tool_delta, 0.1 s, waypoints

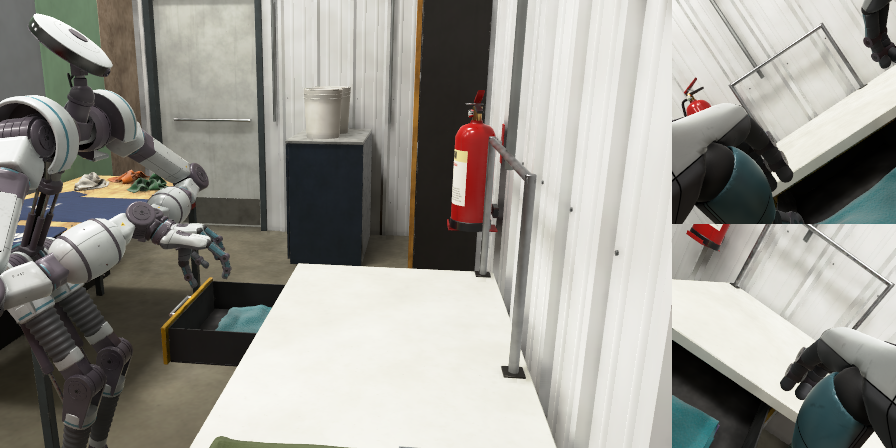R -364 598 1635, 34 94 -2, 94 -34 -5, 81, tips 21 8 153, 30 108 155, 6 109 154. L -416 636 1913, 59 80 -13, -78 60 17, 35, tips 22 -30 153, 30 -85 155, 6 -85 155. Base. Camera 1502, 0 26 97, 100 0 0

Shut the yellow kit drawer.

R476519489504499500501t500500500i500500500m500499500 L527531488519499499496t500498500i500501500m500501500 B501500500
